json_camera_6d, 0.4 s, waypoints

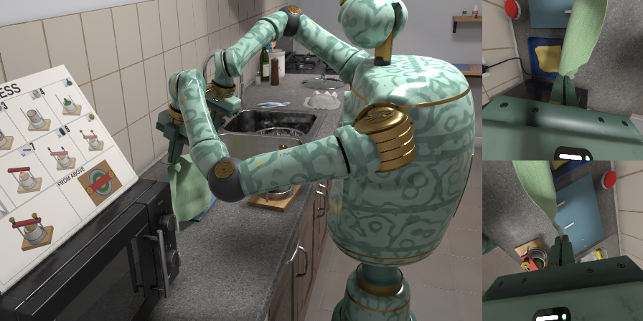R -83 -88 1366, -23 83 51, -83 -44 34, 2. L -177 -5 1221, -23 82 52, 84 44 -32, 2. Base. Camera 726, -4 -92 -39
{"right": {"position": [-0.083, -0.088, 1.366], "rotation": [-0.507, 0.345, -0.790, -0.830, -0.443, 0.339], "gripper": 0.002}, "left": {"position": [-0.177, -0.005, 1.221], "rotation": [0.494, -0.358, 0.792, 0.838, 0.440, -0.323], "gripper": 0.002}, "base": [0.000, 0.000, 0.000]}

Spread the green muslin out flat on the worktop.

{"right": {"position": [-0.077, -0.092, 1.374], "rotation": [-0.507, 0.345, -0.790, -0.830, -0.443, 0.339], "gripper": 0.000}, "left": {"position": [-0.177, -0.005, 1.221], "rotation": [0.495, -0.358, 0.792, 0.837, 0.441, -0.324], "gripper": 0.000}, "base": [0.000, 0.000, 0.000]}
